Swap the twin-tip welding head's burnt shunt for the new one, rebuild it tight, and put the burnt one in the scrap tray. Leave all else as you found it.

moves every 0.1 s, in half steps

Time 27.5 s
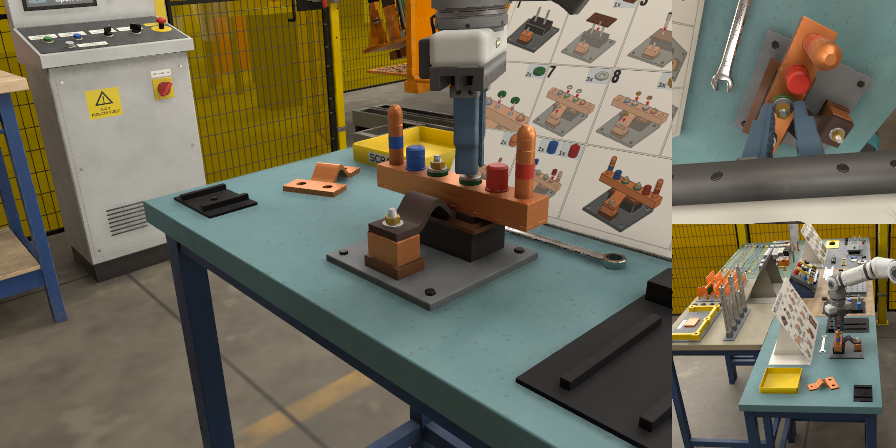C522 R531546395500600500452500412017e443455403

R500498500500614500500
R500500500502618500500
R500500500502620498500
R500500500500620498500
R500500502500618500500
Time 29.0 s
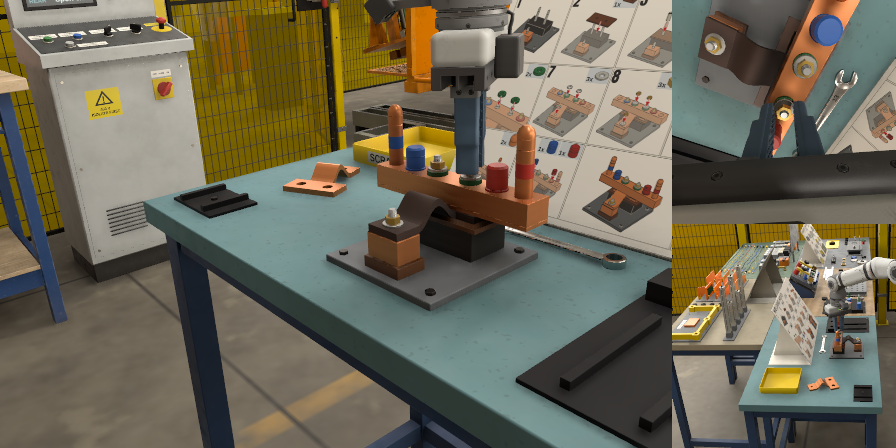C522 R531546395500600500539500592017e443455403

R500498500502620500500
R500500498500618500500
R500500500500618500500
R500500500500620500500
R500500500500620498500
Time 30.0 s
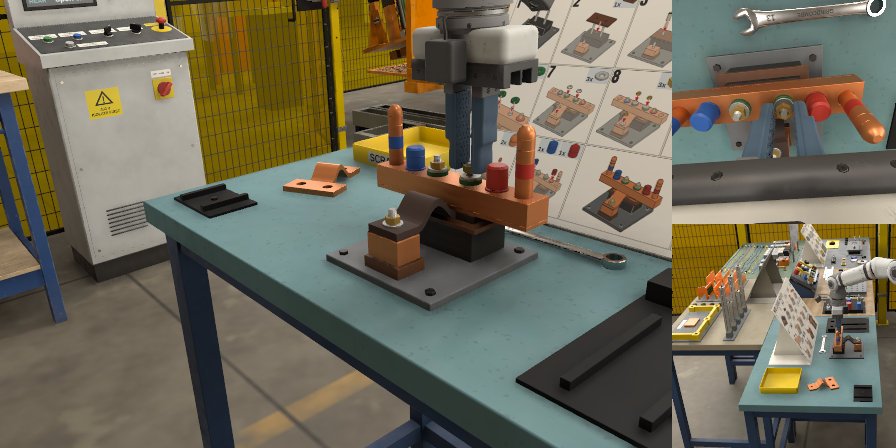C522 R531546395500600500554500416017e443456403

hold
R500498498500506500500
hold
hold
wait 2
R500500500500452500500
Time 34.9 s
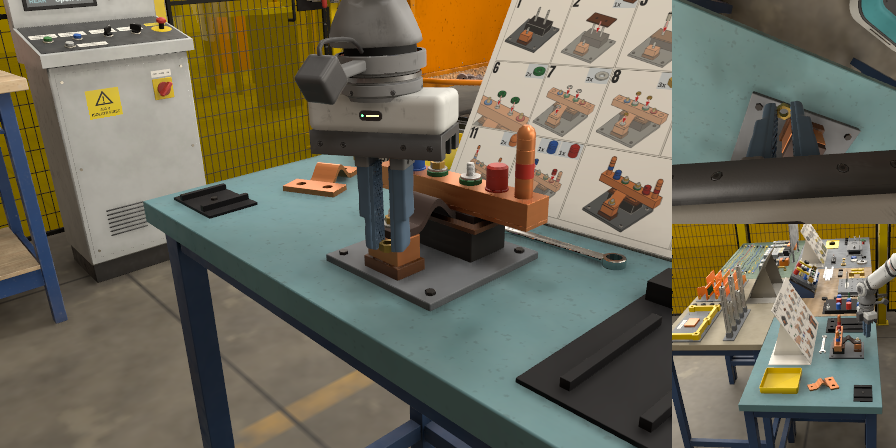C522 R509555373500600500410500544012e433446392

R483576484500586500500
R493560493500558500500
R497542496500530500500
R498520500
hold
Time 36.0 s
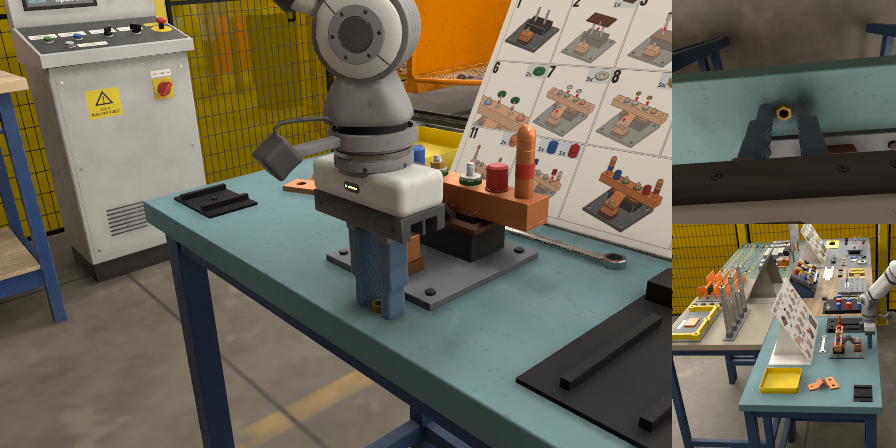C522 R506569370500600500439500579021e437451390

R500496500500504500500
R500478502500522500500
R503460504500546500496
R503444508500576498500
R506440511500600498500
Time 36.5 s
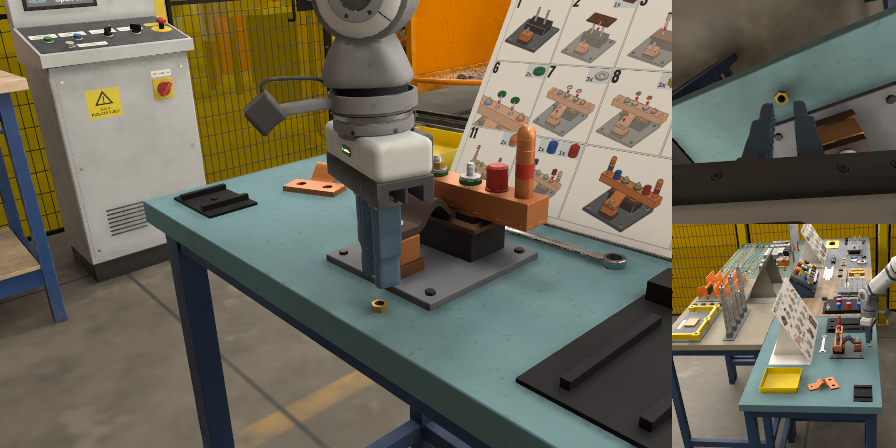C522 R507560371500600500474500597017e434448391

R509440521500610500500
R514444528502612500500
R520448535502612500500
R520454539502614500500
R523460545500614500500
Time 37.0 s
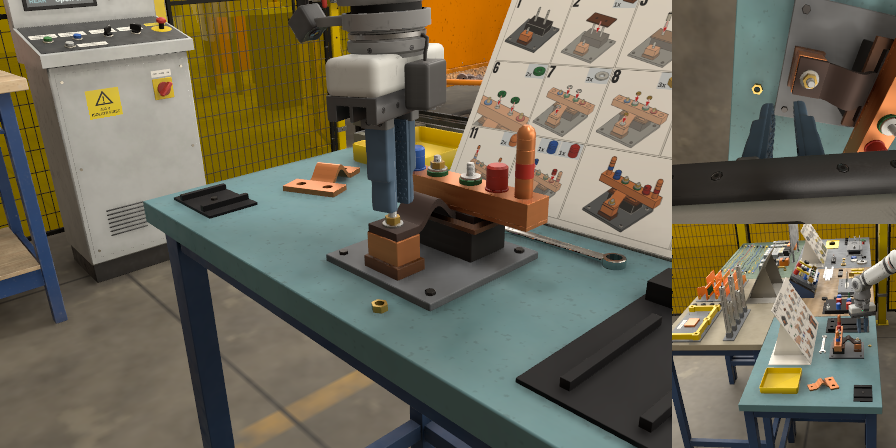C522 R511547380500600500567500574017e431444396

R526466549500612500500
R528472552500612500500
R528478554502612500500
R529482556502614498500
R529486556500614498500
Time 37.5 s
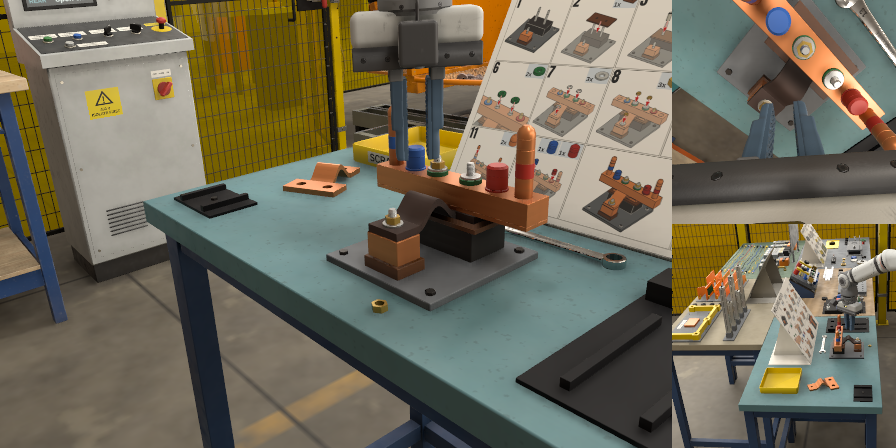C522 R518541392500600500600500494017e433445402

R529492556500612500500
R528498554502608500500
R522508541502586498500
R512516526500556498500
R506514511500528500500
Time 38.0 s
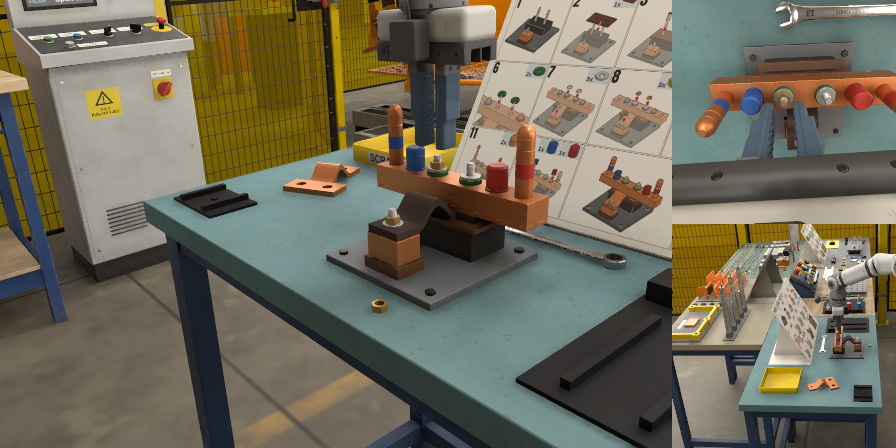C522 R524542404500600500563500422017e437448407

R503506504
hold
hold
R500508500
R500518500
R500522500
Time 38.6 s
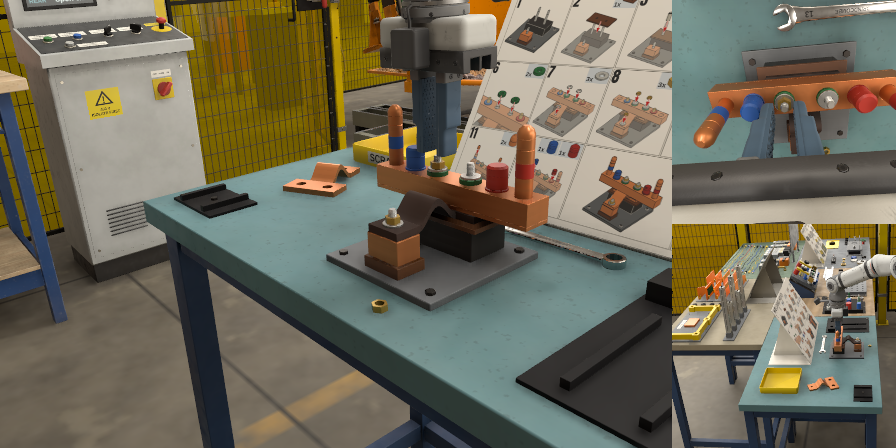C522 R524544404500600500561500421017e438449407

R500520500500498500483
R500512500
hold
hold
R498500500
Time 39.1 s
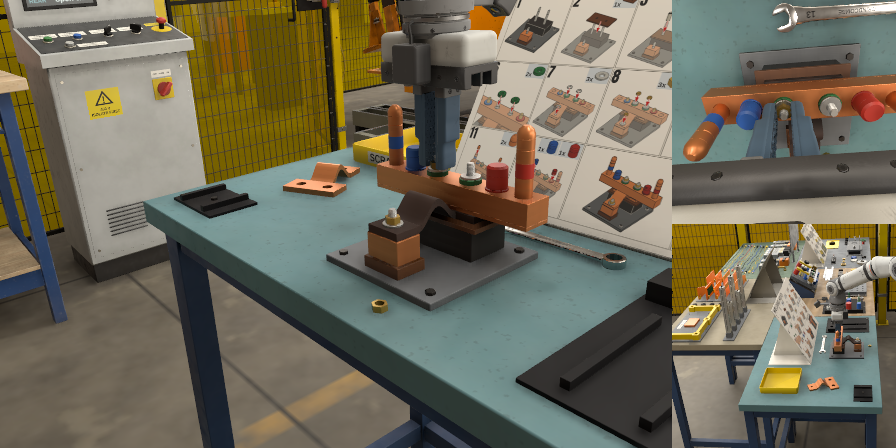C522 R524547404500600500562500422012e439450407

hold
R498500500500494500500
R498500500500454500500
R498500500500410500500
R498500500500384500500
R498500500500380500500
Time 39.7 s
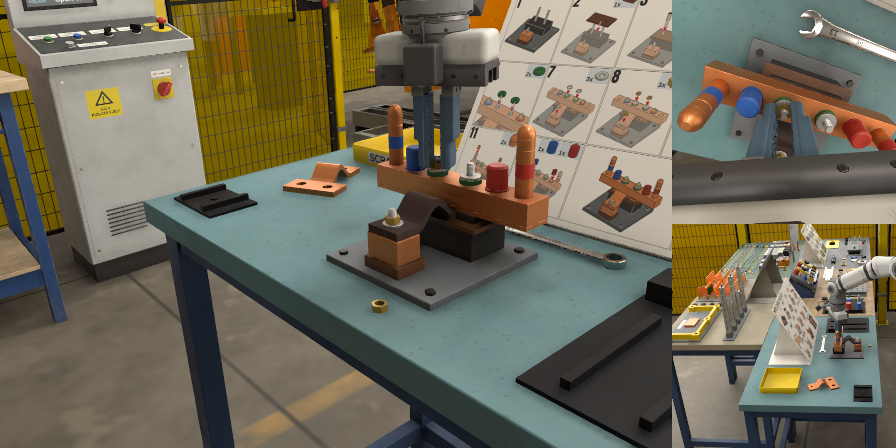C522 R524547404500600500592500462012e439450407

R498500500498380500500
R498500500498380500500
R498500500498380502500
R498500500498380502500
R498500500498380502500
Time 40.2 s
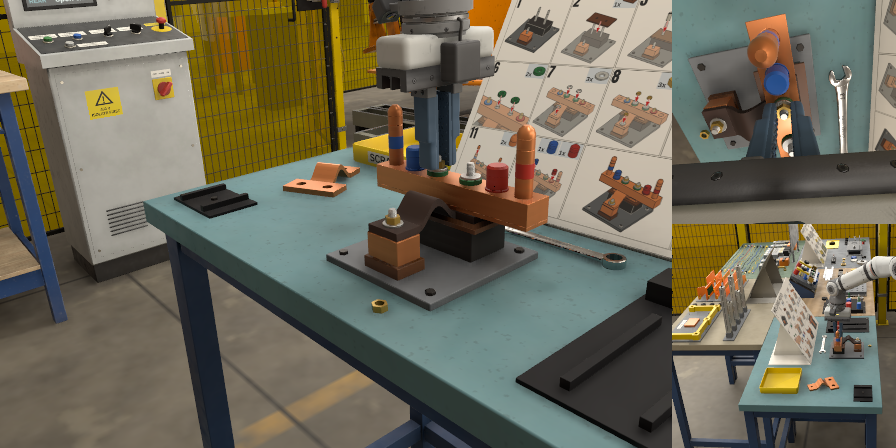C522 R524547404501600500579500562012e439450407

R498500500498382502500
R498500500498382502500
R498498500498382502500
R498498500498382502500
R498498498498380500500
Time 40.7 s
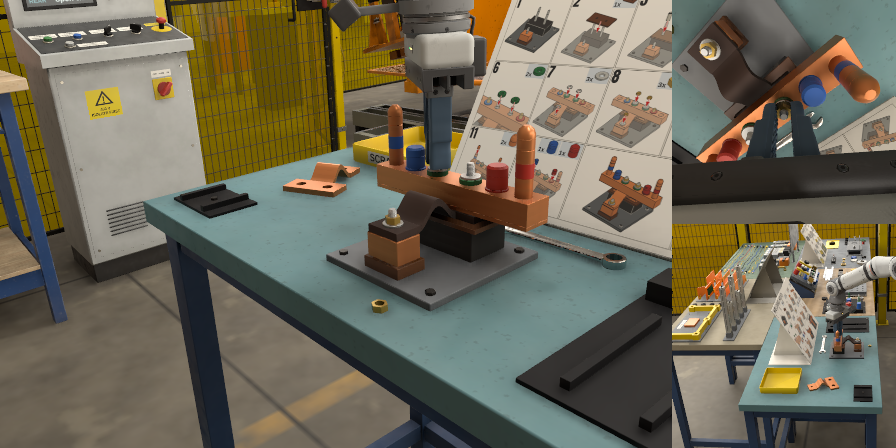C522 R524547404500600500486500599012e439450407

R498498498498380500500
R498498498498382500500
R498498498498382502500
R498498498498382502500
R498498498498382500500
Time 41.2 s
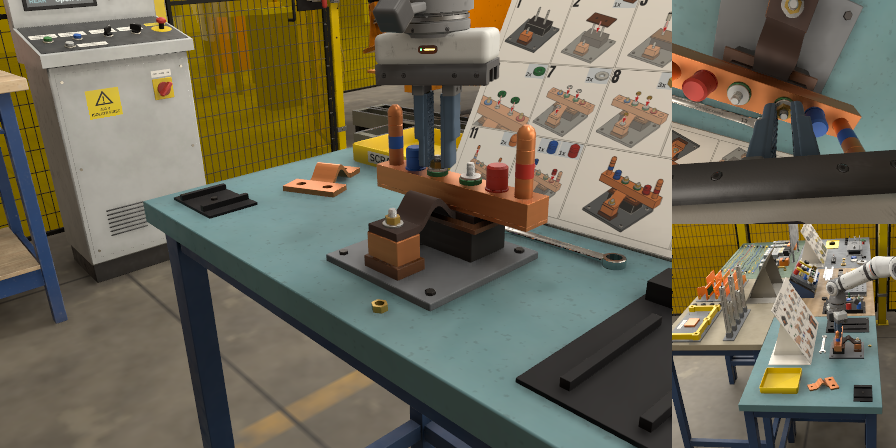C522 R524547404500600500407500537012e439450407

R498498498498380500500
R498498498498380500500
R498498498498382500500
R498498498498382500500
R498498498498388502510
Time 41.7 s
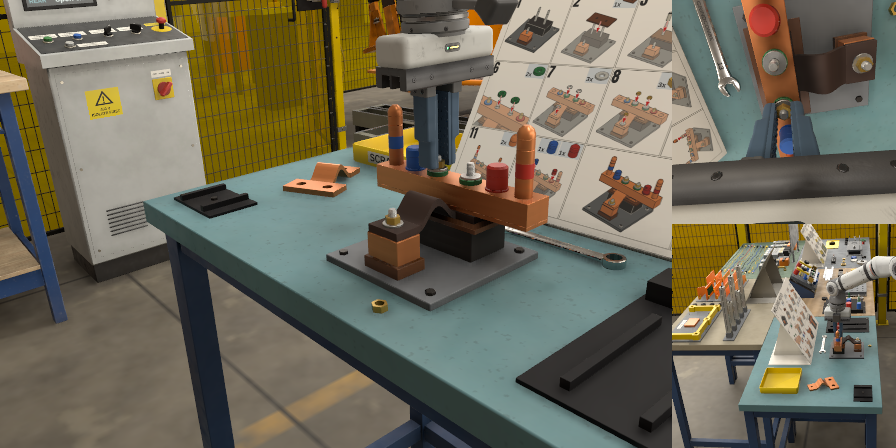C522 R524547404500600500416500446012e439450407

R498498498500428502505
R498498498500472500500
hold
R500500500500508500500
R502500500500548500500
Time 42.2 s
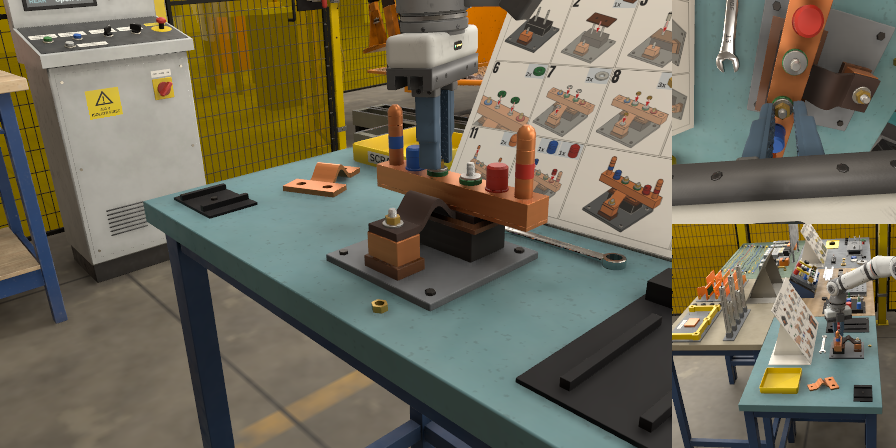C522 R524546404500600500444500417017e439450407

R502500500500592500500
R500500500500618500500
R498500500500624500500
R500500500500624500500
R500498500500624500500
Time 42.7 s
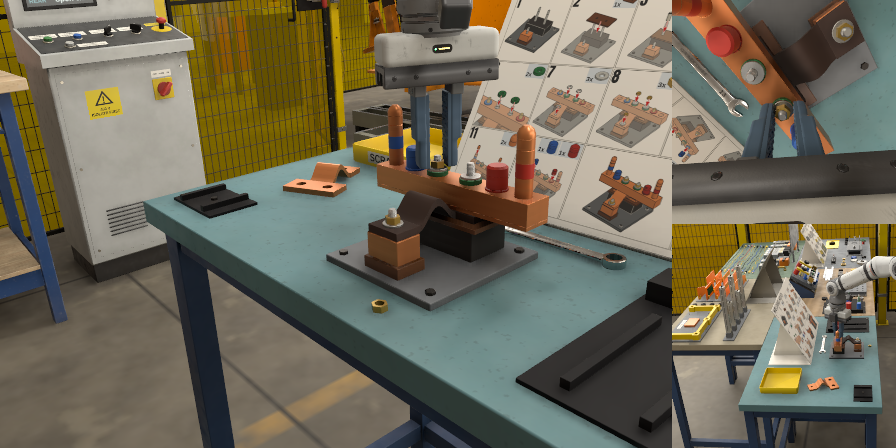C522 R524547404500600500400500498017e439450407

R500500500502624500500
R500500500502622498500
R500500500500622498500
R500498500500624500500
R500498500502624500500
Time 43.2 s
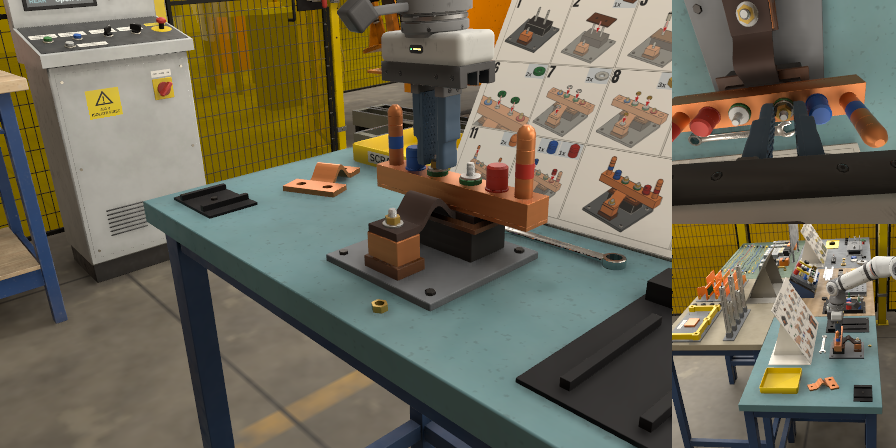C522 R524547404500600500442500582017e439450407

R500500500502624500500
R498500500500624500500
R498500500500622500500
R500500500502622500500
R500498500502624498500
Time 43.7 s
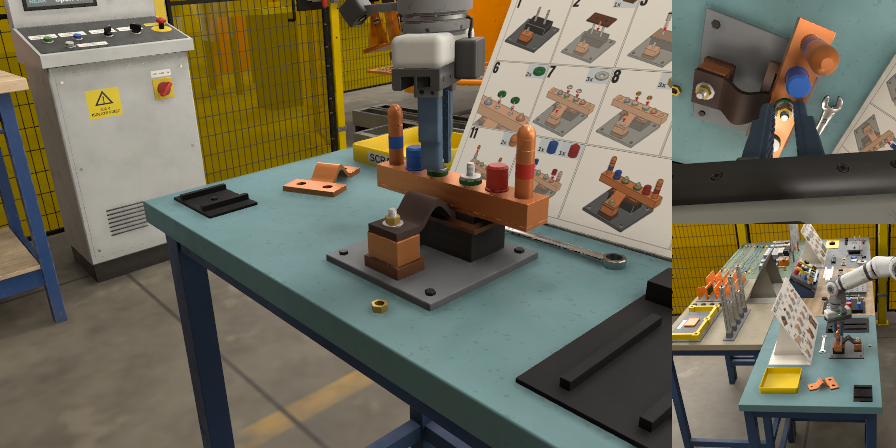C522 R524547404500600500546500589017e439450407

R500500500500624500500
R500500500500624500500
R500500500502622500500
R500498498502622498500
R500498500500624498500
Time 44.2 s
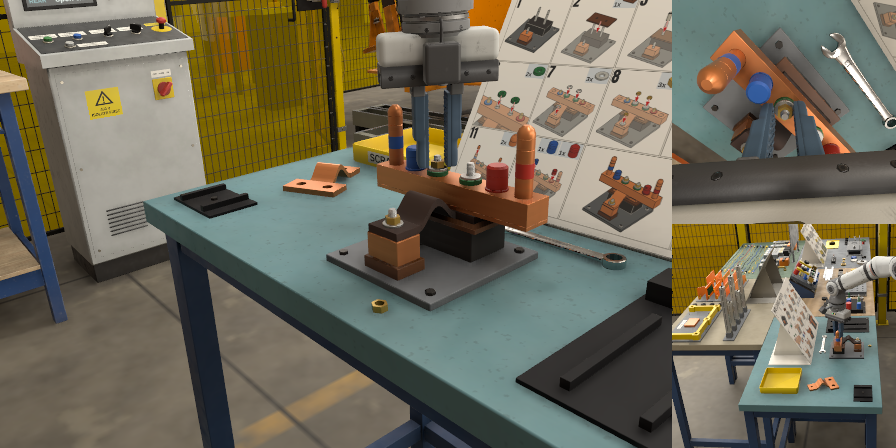C522 R524546404500600500599500490017e439450407

R500500500500624500500
R500500500502624500500
R500500500502616500483
R498498500500574500500
R500500500500530500500
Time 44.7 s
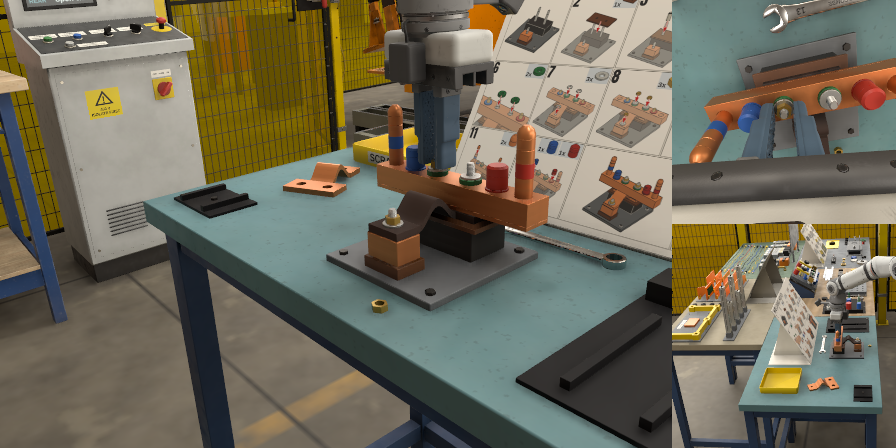C522 R524546404500600500548500412014e439450407

hold
hold
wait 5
R500502500
hold
hold
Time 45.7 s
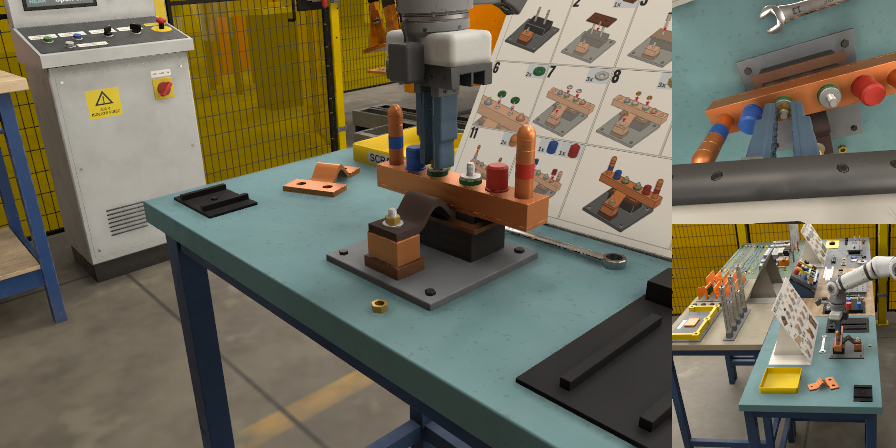C522 R524546404500600500546500411012e439450407

R500502500498452500500
R500502500498404500500
R500502500498380500500
R500502500500378500500
R498502500500378500500
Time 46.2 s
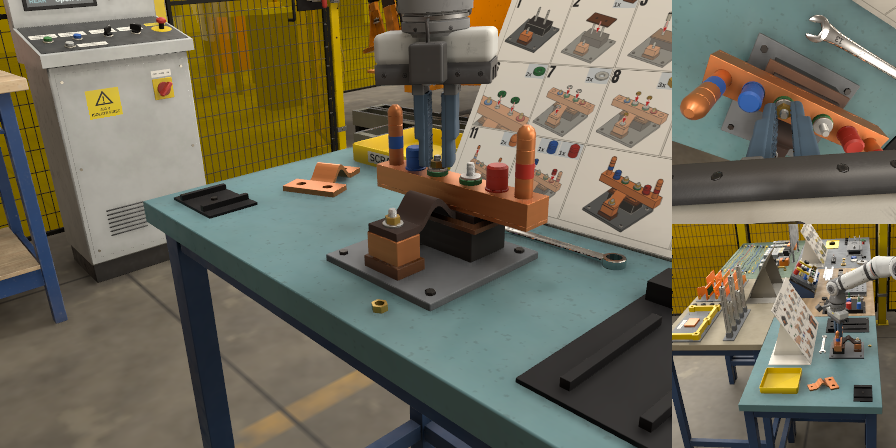C522 R524546404500600500597500475012e439450407

R498502500498378500500
R498502500498378502500
R498502500498378502500
R498502500500378502500
R498502500500376502500
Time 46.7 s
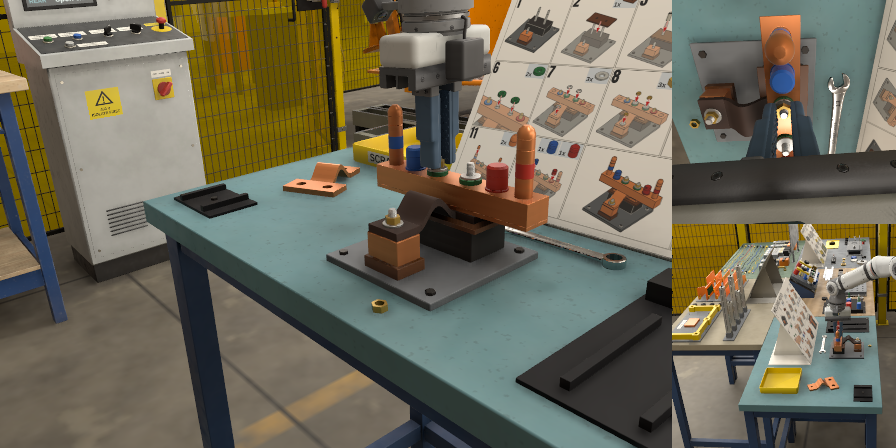C522 R524546404500600500569499573012e439450407

R498502500498376502500
R498502500498378500500
R496502501498378500500
R496502501498378502500
R496502499498378502500
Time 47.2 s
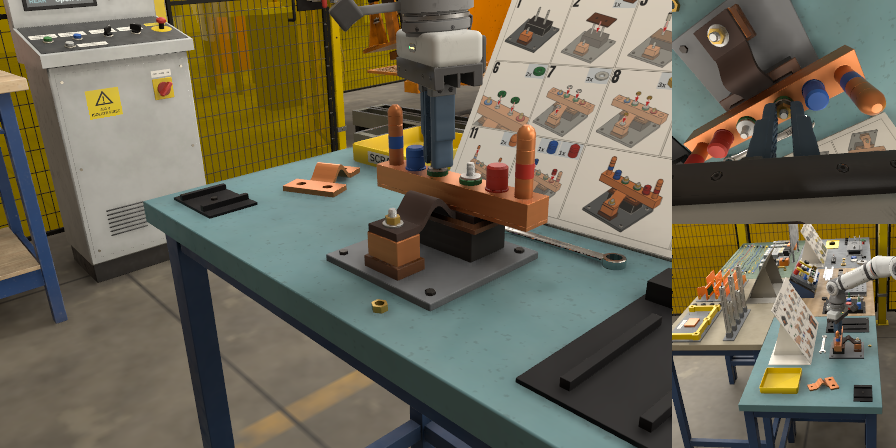C522 R524546404501600500479500598012e439450407

R498502498498378502500
R498502498498378500500
R498502498498378500500
R498502498498378500500
R498502498498378500500
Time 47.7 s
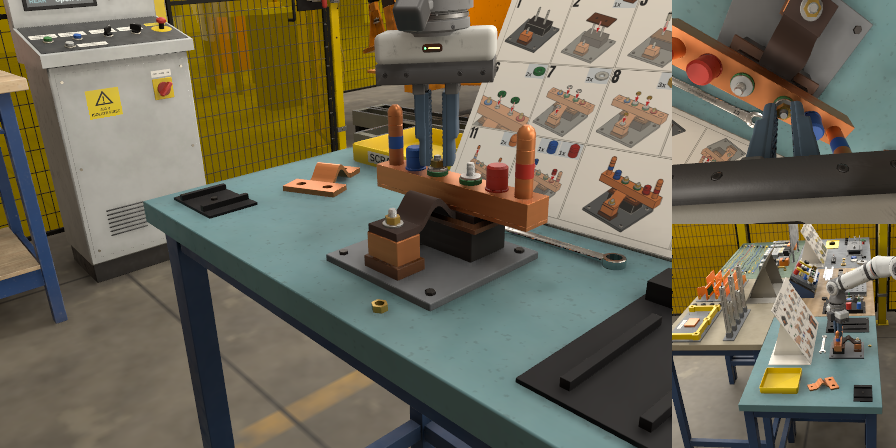C522 R524546404500600501402500518012e439450407

R498502498498378500500
R498502498498378500500
R498502498498378500500
R500502498498378500500
R500502498498378500500
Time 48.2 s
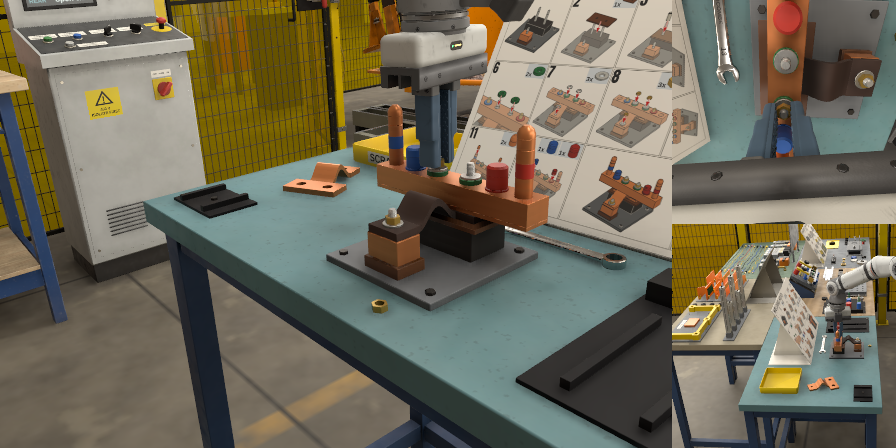C522 R524546404500600501437501422012e439450407

R500502498498386500510
R500502498498426500505
R500502498498468500500
hold
hold
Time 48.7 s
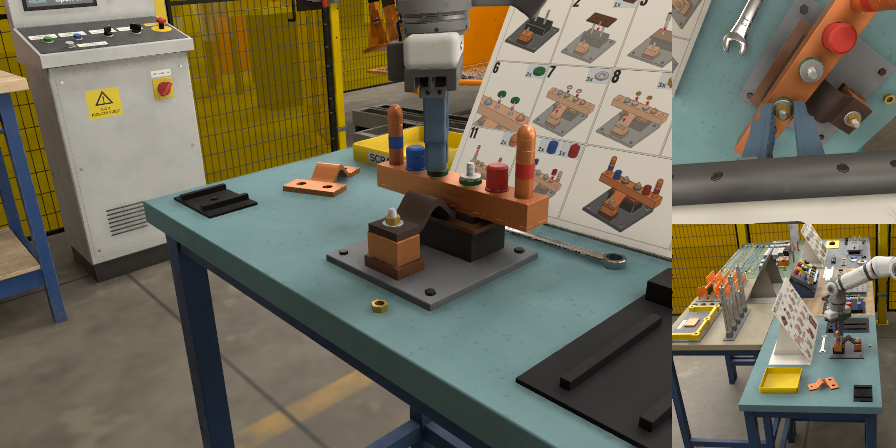C522 R524547404500600500477500403017e439450407

hold
R500500500500508500500
R500500500500548500500
R500500500502594500500
R500498500502618500500
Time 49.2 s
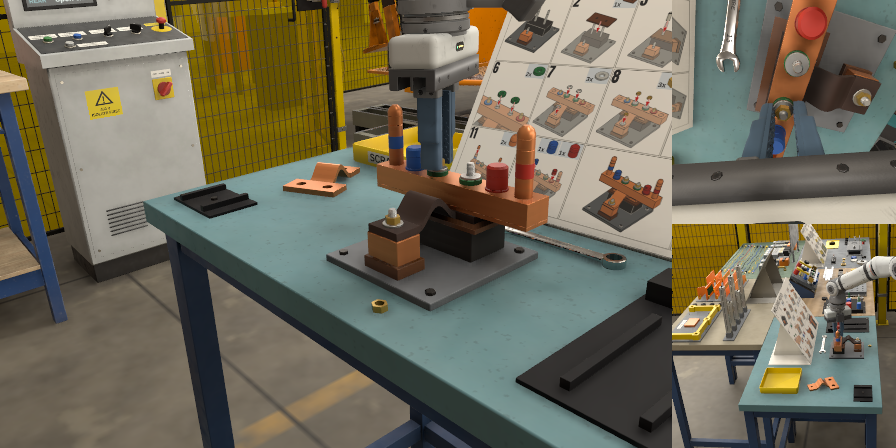C522 R524547404500600500438500422017e439450407

R500498500500624500500
R500498500500624500500
R498500500500624500500
R498500500500622500500
R500500500500622500500
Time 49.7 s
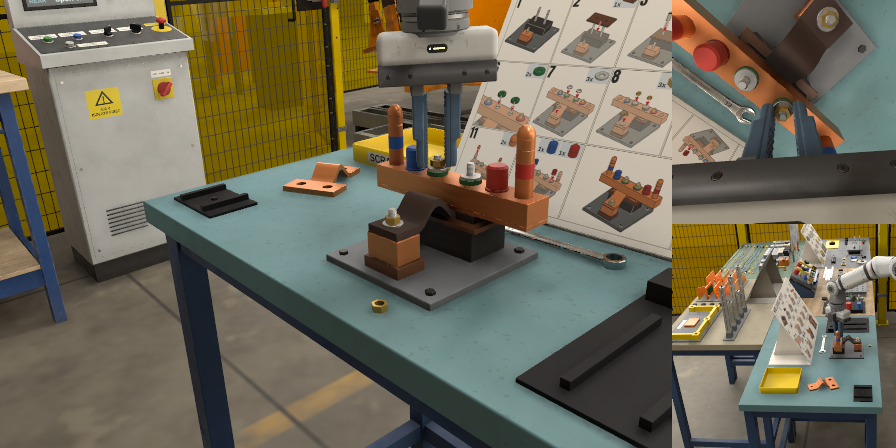C522 R524546404500600500402500518017e439450407

R500500500500624498500
R500500500500624498500
R500498500502624500500
R500500500502624500500
R500500498502624500500
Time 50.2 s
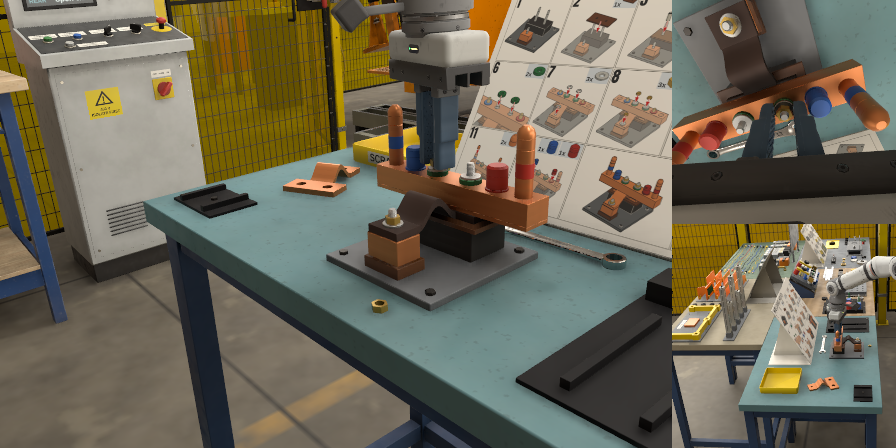C522 R524547404500600500461500592017e439450407

R500500500500622500500
R500498500500622500500
R500500500500624500500
R498500500502624500500
R500500500502624498500
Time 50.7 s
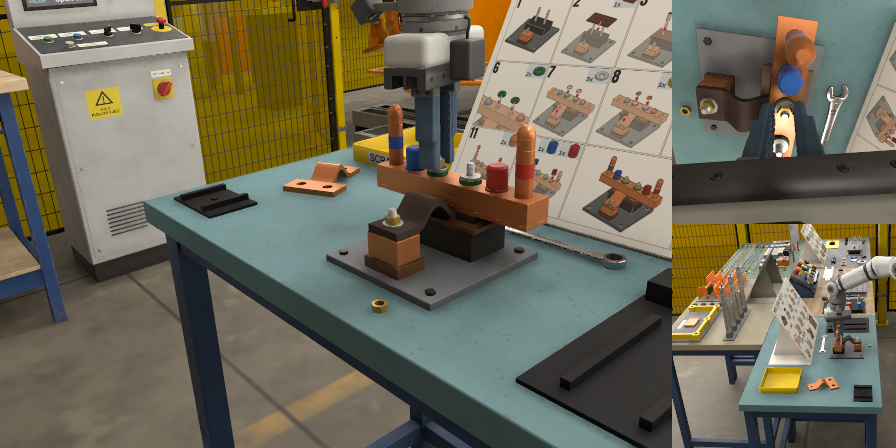C522 R524547404500600500572500570017e439450407

R500500500500622498500
R500498500500622500500
R500498500502624500500
R500500500502624500500
R498500500500624500500
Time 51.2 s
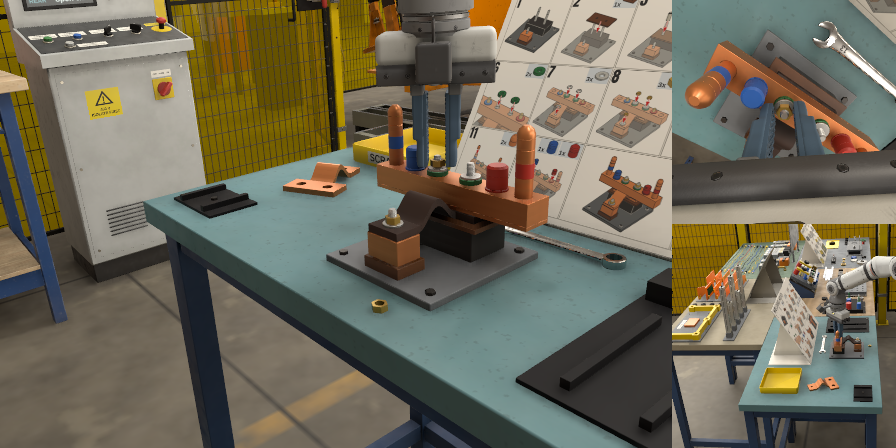C522 R524546404500600500595500469017e439450407

R500500500500616500483
R500500500500574498500
R500500500500530498500
hold
hold
hold
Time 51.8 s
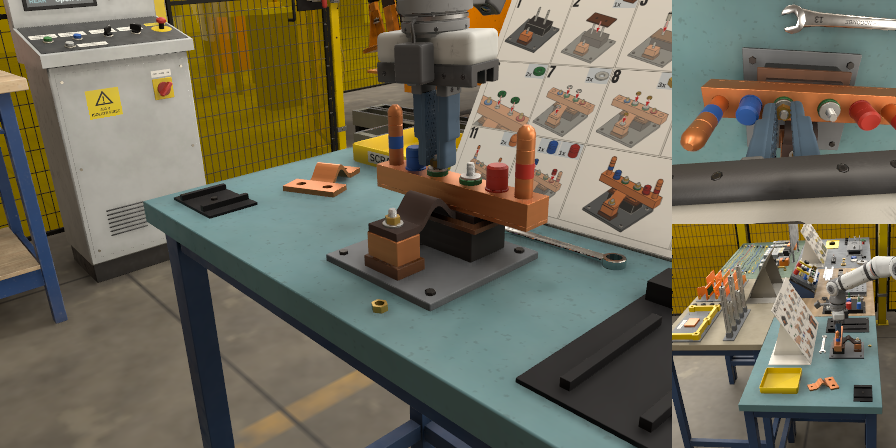C522 R524547404500600500572500431012e439450407

R498500500500450502500
R498500500500402502500
R498500500500378502500
R498500500498378500500
R498500500498378500500
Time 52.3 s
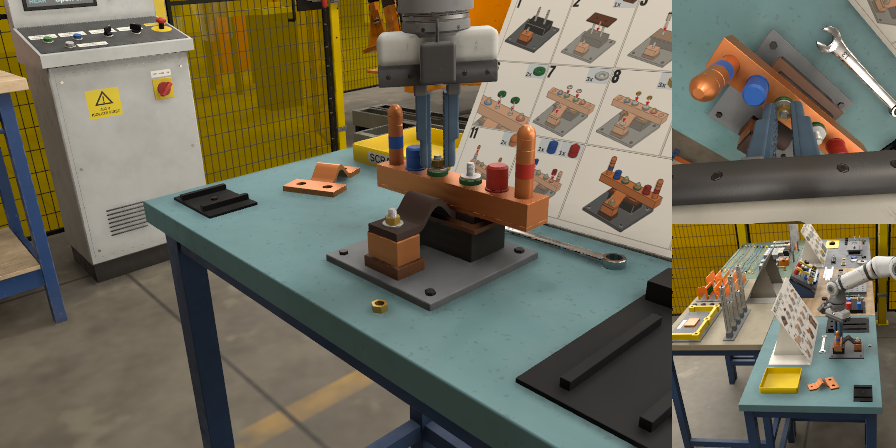C522 R524546404500600500600500499012e439450407

R498500500498378502500
R498500500500376502500
R498500500500376502500
R498500500498376502500
R498500500498376502500
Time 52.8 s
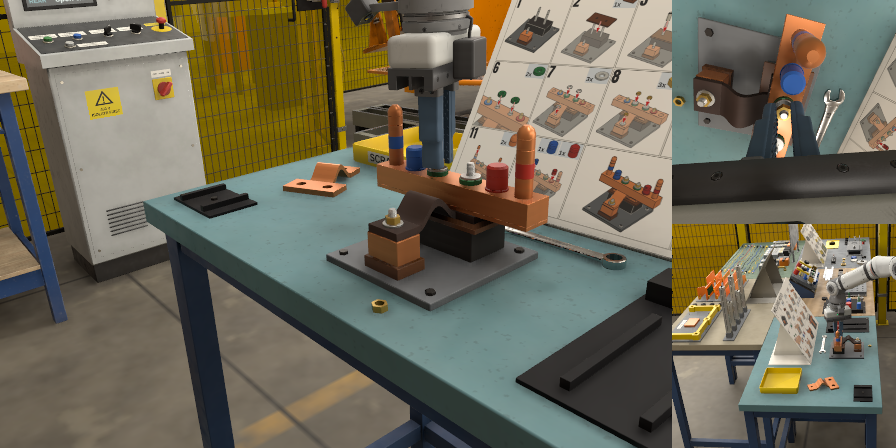C522 R524546404500600500547500588012e439450407

R498500500498376500500
R498500500498378500500
R498500498498378502500
R498500498498376502500
R498500498498376502500
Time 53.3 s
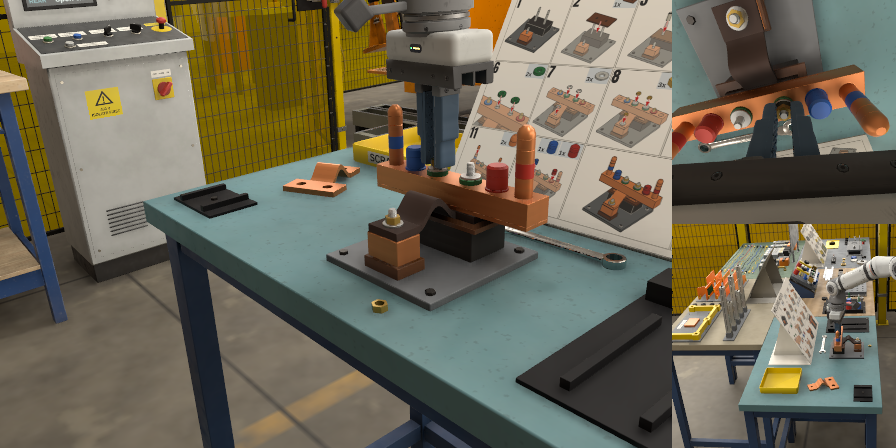C522 R524546404500600500443500582012e439450407

R498500498498376500500
R498500498498378500500
R498500498498378500500
R498500498498376502500
R498500498498376502500
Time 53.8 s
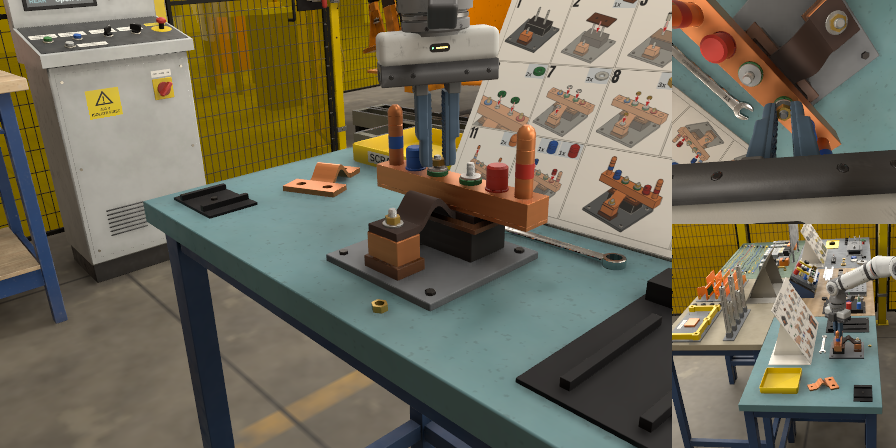C522 R524546404500600500400500499012e439450407

R498500498498376500500
R498500498500376500500
R498498498498376500500
R500498498498386500510
R500500498498426500505
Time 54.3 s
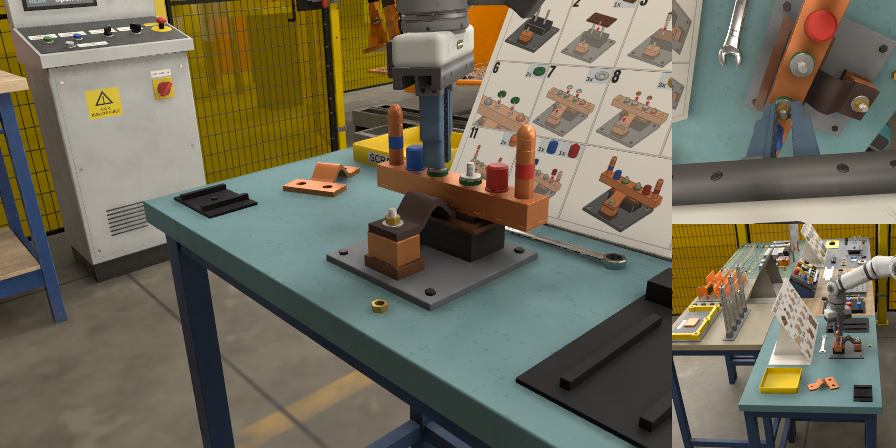C522 R524546404500600500464500407012e438450407

R500500498500470502500
hold
R500498500500508500500
R498498500500548498500
R498498500500594500500
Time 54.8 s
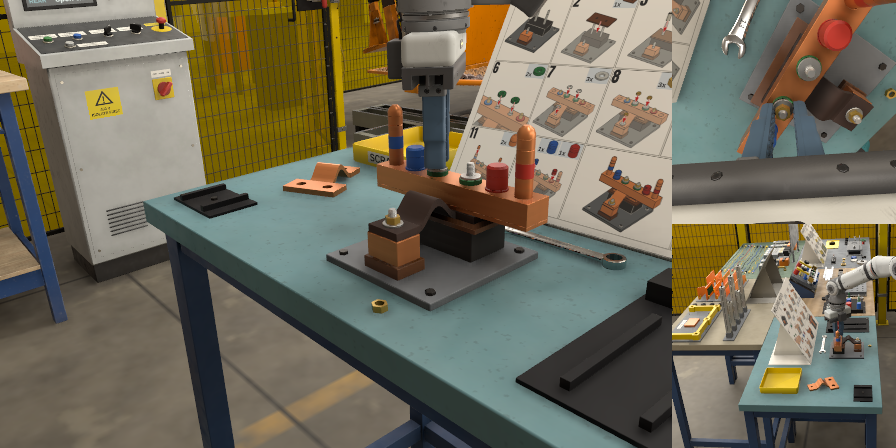C522 R524546404500600500465500407017e439450407

R500500500500618500500
R502500500500622500500
R500500500500624500500
R500500500500624500500
R500500500500624498500
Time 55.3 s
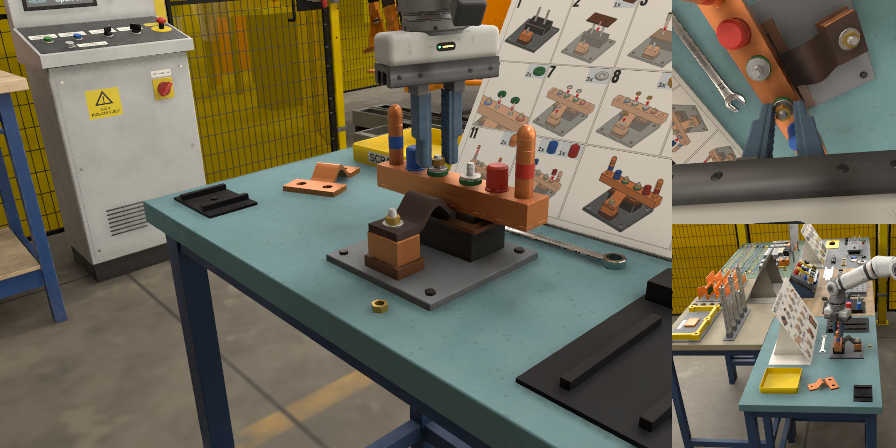C522 R524546404500600500403500476017e439450407

R500500500500624498500
R498498500502624500500
R500500500502622500500
R500500500500622500500
R500500500500624500500
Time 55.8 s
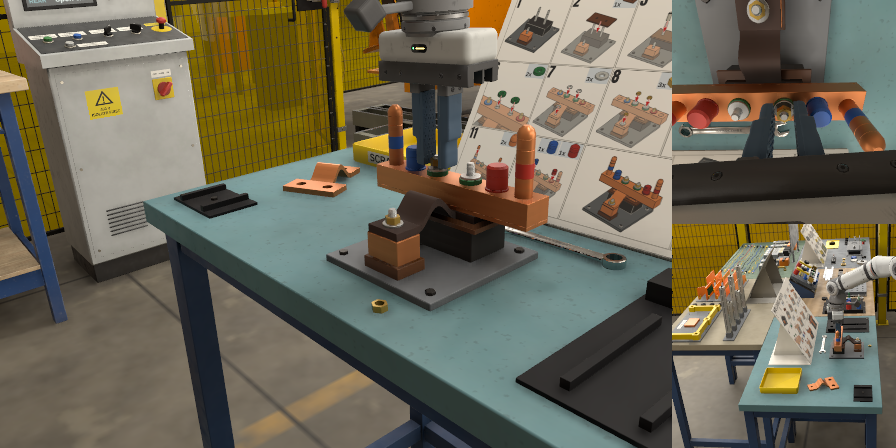C522 R524546404500600500442500581017e439450407

R500498500502624500500
R500500500502624500500
R500500500500624500500
R500500500500624500500
R500498500500622498500
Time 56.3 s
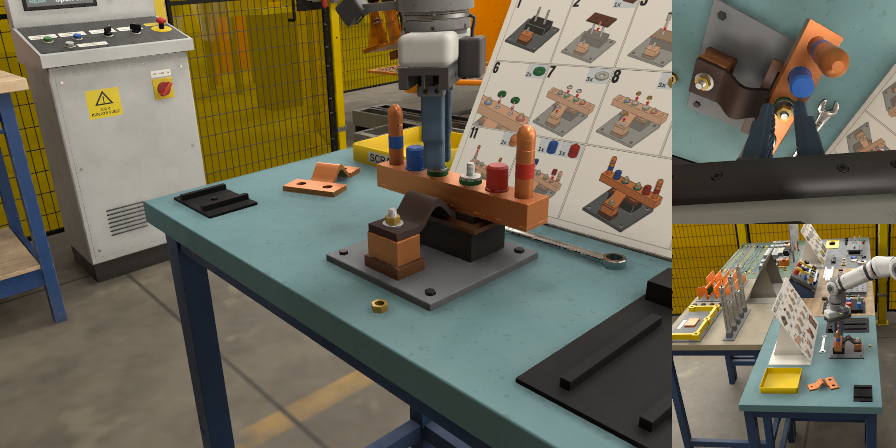C522 R524546404500600500546500589017e439450407

R498498500500622498500
R498500500502624500500
R500500500502624500500
R502500498500624500500
R500498500500622500500
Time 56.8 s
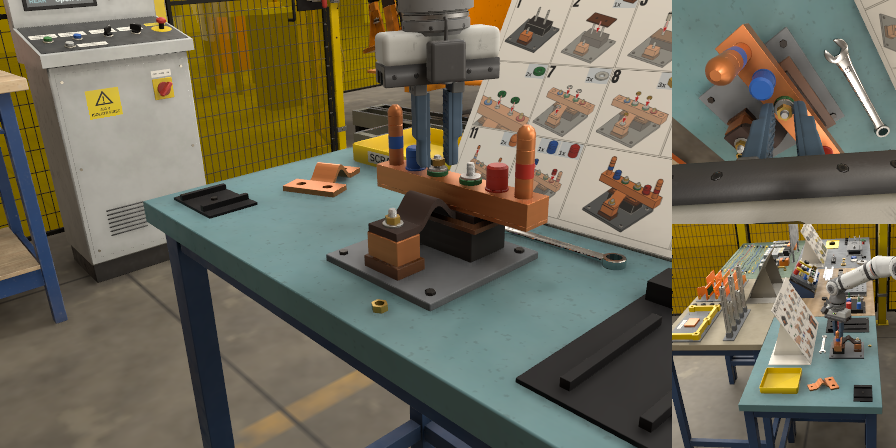C522 R524546404500600500599500511017e439450407

R500500500500622498500
R498500500500616498483
R498500500500576500500
R500498500502530500500
hold
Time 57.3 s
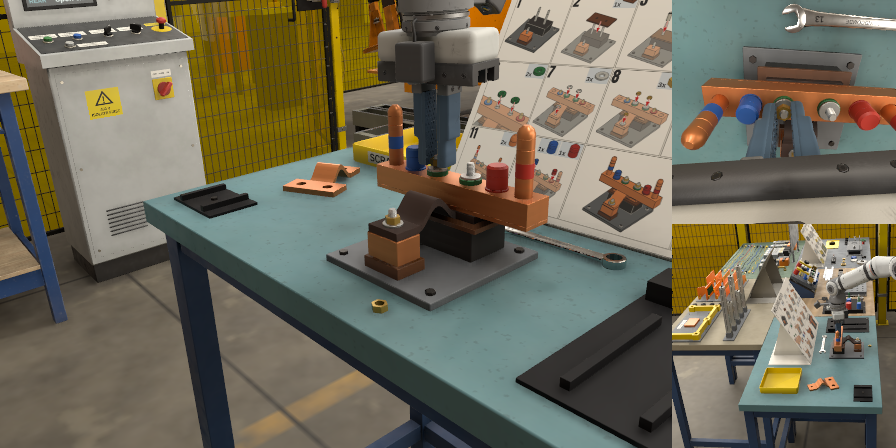C522 R524546404500600500572500431012e439450407

R500500500500500500500
hold
hold
R500498500500450500500
R500498500500402500500
R498498500500378500500
